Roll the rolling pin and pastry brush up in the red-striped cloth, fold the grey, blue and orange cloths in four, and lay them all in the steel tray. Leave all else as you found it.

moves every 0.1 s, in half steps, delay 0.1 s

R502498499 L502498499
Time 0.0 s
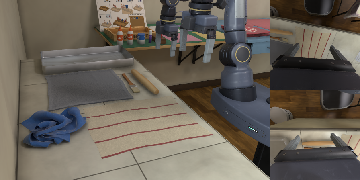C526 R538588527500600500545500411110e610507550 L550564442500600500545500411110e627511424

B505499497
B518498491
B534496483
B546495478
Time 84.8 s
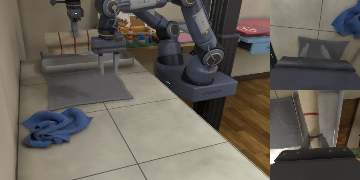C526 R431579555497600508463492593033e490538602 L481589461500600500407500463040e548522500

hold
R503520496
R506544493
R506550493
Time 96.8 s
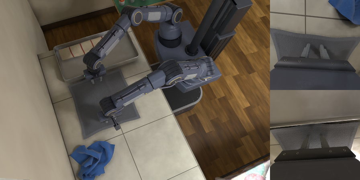C567 R465803389501600500592500538033e512734452 L487803333501600500408501461034e554723367

R502498504
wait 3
R502498504
hold
hold
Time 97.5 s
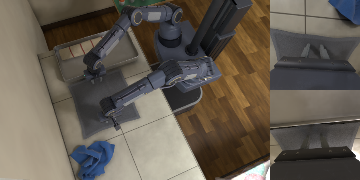C567 R465803389501600500592500538033e512733452 L487803333500600500408500461034e554723367

hold
R501502502 L501502502
R500512500 L498512501
R499518498 L497516499
R500512500 L498512501
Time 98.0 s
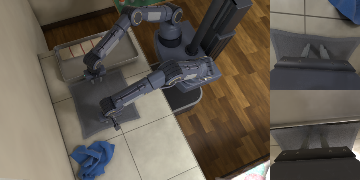C567 R465804389501600500592500538033e511735451 L486805333501600500408501461034e554724367

R501506502 L501506502
R501504502 L503506503
R501506502
hold
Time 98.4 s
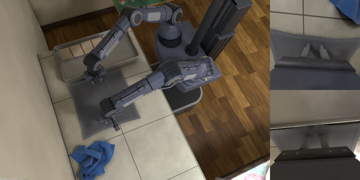C567 R465806389500600500592500538033e511735451 L486806332500600500408500461034e553724367

L501504502500500500500
hold
R501504502500500500493 L503504501500500500493
hold
L501504502500500500493
hold
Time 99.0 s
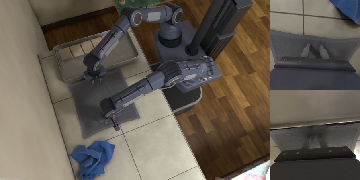C567 R465806389500600499592500538027e511735451 L486806332500600500408500461027e554724367

hold
L503504503
R503506501500500500496 L503504503499500498496
hold
R503504503
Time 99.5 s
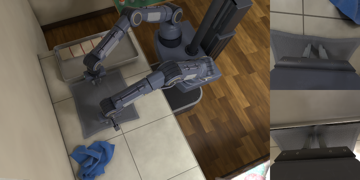C567 R465806389500600499592500538023e511735451 L486806332500600499408500461027e553724367

hold
R501504502
hold
R501504502500500500494 L503506501502500499494
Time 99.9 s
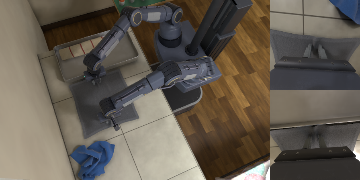C567 R465806389500600499592500538023e511735451 L486806333500600499408500461023e553724367

hold
L503504501500500500500
hold
hold
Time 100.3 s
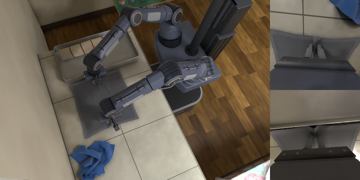C567 R464806389500600499592500538017e511735451 L486806333500600500408500461018e553724367

hold
R503506503500500500496 L503504501500500500495
hold
R503504501
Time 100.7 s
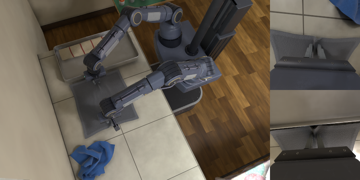C567 R465806389500600499592500538013e511735452 L486806333499600500408499461014e554724367

hold
R501504502502500499493 L503506501499500498494
R501504502502500499493 L503504501499500498494
hold
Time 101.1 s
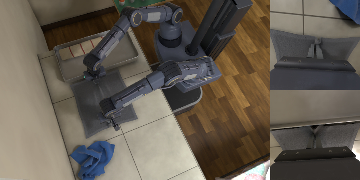C567 R464806389501600500592500538005e511735451 L486806333500600500408500461006e553725367

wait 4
R503506503
hold
R503504501
L503506501
hold
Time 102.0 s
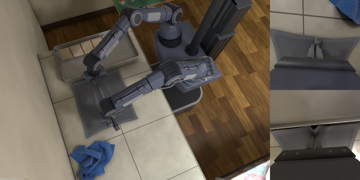C567 R464806389500600500592500538005e511735451 L486806333500600499408500461006e553725367

L503504501
hold
hold
R503506503
hold
R503504501
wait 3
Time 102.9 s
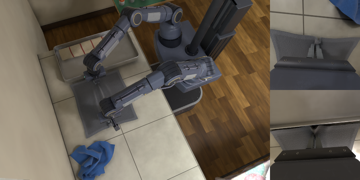C567 R464806389500600500592500538005e511735451 L486806333500600499408500461006e553724367

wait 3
R503506501
hold
hold
R503504503
hold
hold
R501506502
hold
hold
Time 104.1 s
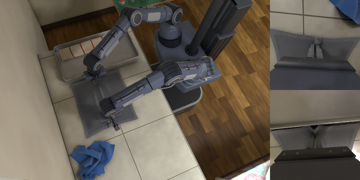C567 R465806389501600500592500538005e511735451 L486806333500600500408500461006e553724367

R503504501
hold
hold
hold
hold
hold
hold
hold
hold
R501506502
hold
hold
R503504501
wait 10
R501506502
hold
hold
hold
R503502501 L503502501
R503494501e500492500 L503494501e497494497
R503480501e498476501 L503480501e497480497
R501462502e498464501 L503464501e497466499
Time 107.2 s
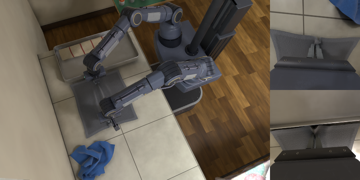C567 R465804389501600500592499538004e511733451 L486804332500600500408500461005e553722367

R502448504e500456500 L502450504e498458501
R502440504e502454499 L502438504e500454500
R503448501e501458497 L501446502e499458498
R503454501e499460498 L503452501e497462499
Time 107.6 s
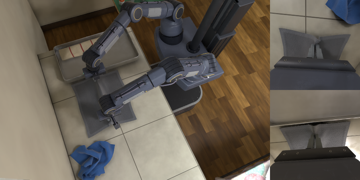C567 R465794389501600500592500538004e511722451 L486793333500600500408500461005e554712367

R501458502e499462498 L503458501e496464500
R501458502e499462498 L501456502e496462500
R501456502e499460498 L501454502e497462499
R501456502e499462498 L501456502e497462499
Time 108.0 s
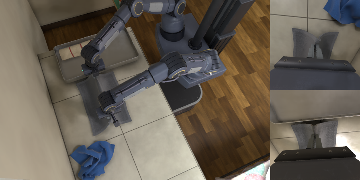C567 R465783389501600500592499538004e511713451 L486783333500600500408500461005e554702367

R501456502e499462498 L503458501e497462499
R503458501e497460499 L503458501e496462500
R503468503e497464499 L503466501e495464498
R502480504e497478499 L501480502e495480498
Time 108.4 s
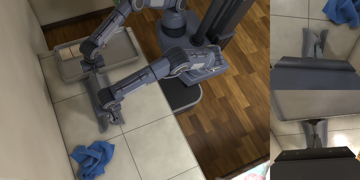C567 R465775389501600500592500538004e511704451 L486775332500600500408500461005e554693367

Le496496500
hold
hold
hold
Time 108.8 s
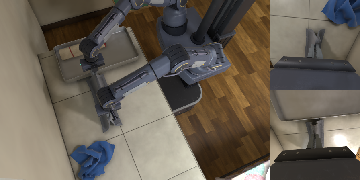C567 R464774389501600500592499538004e511703451 L486774332500600500408500461005e553692367

hold
hold
hold
R506474504499506503500 L501474502501506502500
R513454505499512503500 L499452503501512502500
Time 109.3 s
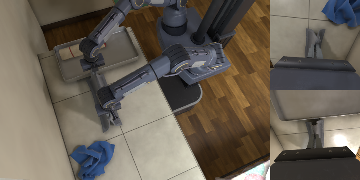C567 R465773389500600500593500537004e512701452 L486773332500600500407500463005e554691367

R519448509500514500500 L499446503500516500500
R522460510500514500500 L496458502500516500500
R522470510500514500500 L494472501500516500500
R527480512500516500500 L494480502500516500500
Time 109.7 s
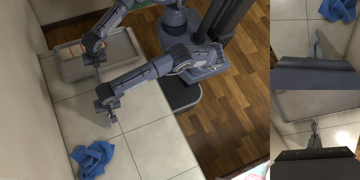C567 R469764391500600500596501527004e515694455 L485763332500600500403500474005e555690367

R533492516500522500500 L490492507500522500500
R541498519500528500500 L483500512500528500500
R546504521500530500500 L477504518500530500500
R549508522500530500500 L475506522500530500500
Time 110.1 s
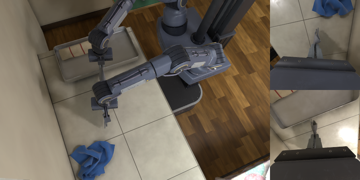C567 R477763394499600500600501508004e519686459 L481763334500600501400500493005e552693367

R548510521500532500500 L478510520500532500500
R540510517500530500500 L487512514499530503500
R531514511500518500500 L497512508499518503500
R521514504501506502500 L508514503500506504500
